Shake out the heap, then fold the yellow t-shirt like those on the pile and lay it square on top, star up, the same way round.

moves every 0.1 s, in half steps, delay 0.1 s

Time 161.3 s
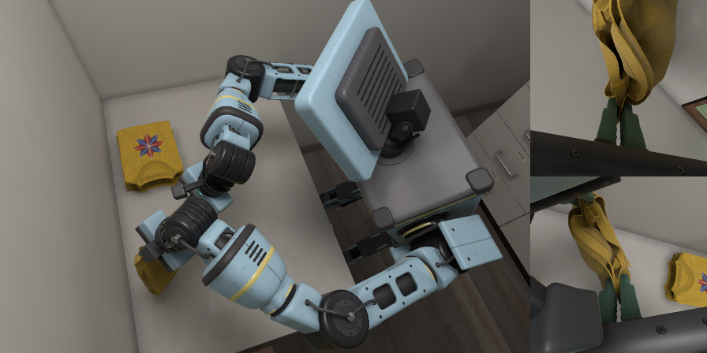C563 R472695324452587485435477572007e502673405 L450697302447585495561534429006e544668264

B510489445
B511487437
B511486431
B512486429
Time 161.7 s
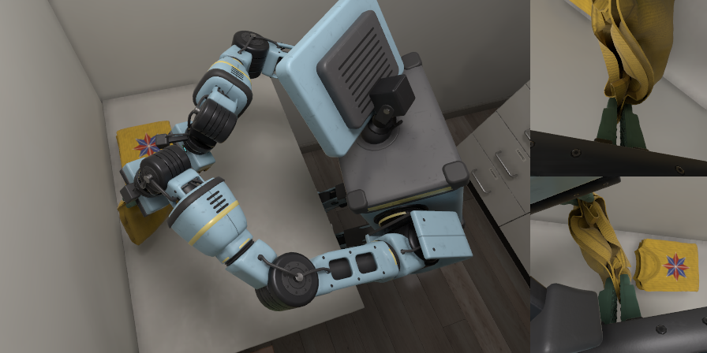C563 R461695355451587493448477582007e504673427 L436697336447585505548534419006e524668280

B512486430
B511487435
B510488442
B508490451
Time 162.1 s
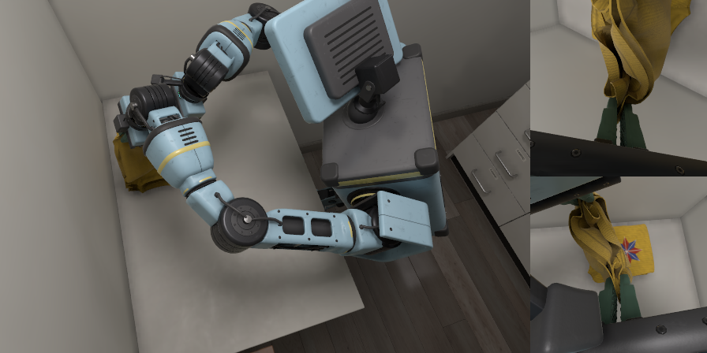C563 R456695392450587503466477591007e514673454 L427697380449585515530534411006e501668307

B506493464
B504496478
hold
hold
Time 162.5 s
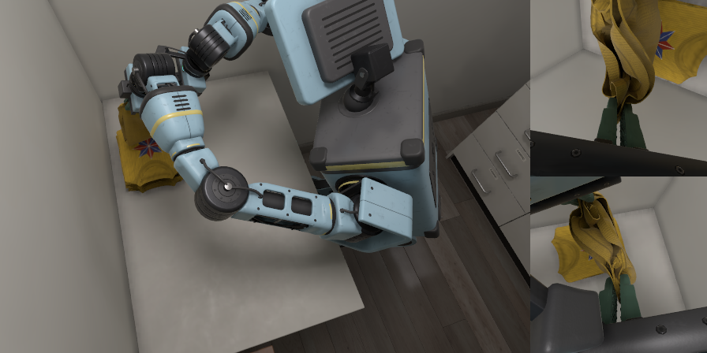C563 R457695410451587508475477594007e521673468 L426697400451585520521534408006e492668323

R501498498502502501500
hold
hold
hold
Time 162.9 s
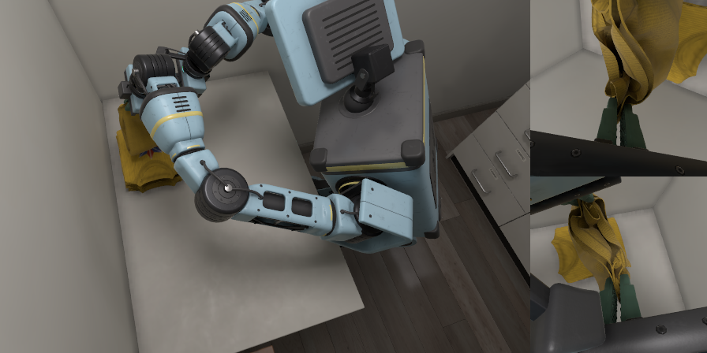C563 R457695409451586509476476594007e521673468 L427697399451585520521534408006e492668323

hold
hold
hold
hold
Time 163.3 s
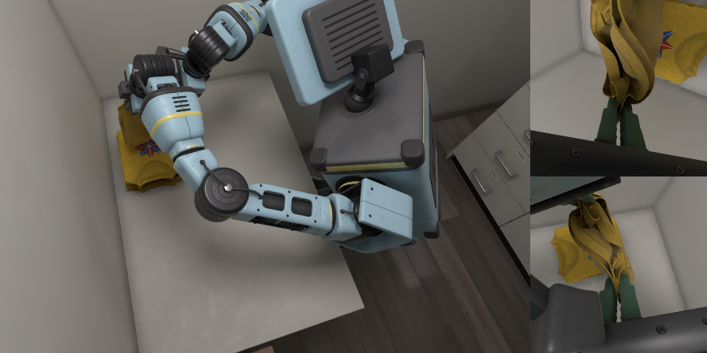C563 R457695409451586509476476594007e521673468 L427697399451585520521534408006e492668323

hold
hold
hold
hold
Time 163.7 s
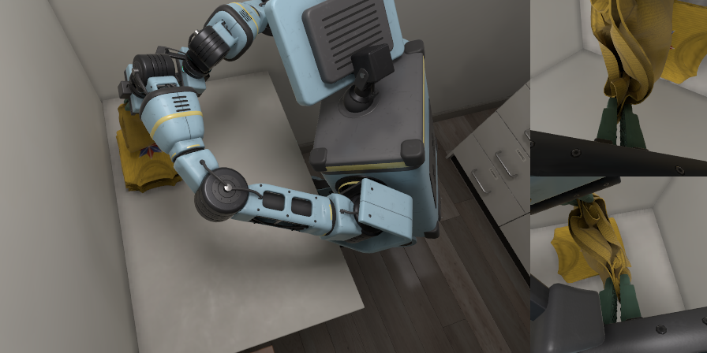C563 R457695409451586509476476594007e521673468 L426697399451585520521534408006e492668323

hold
hold
hold
hold
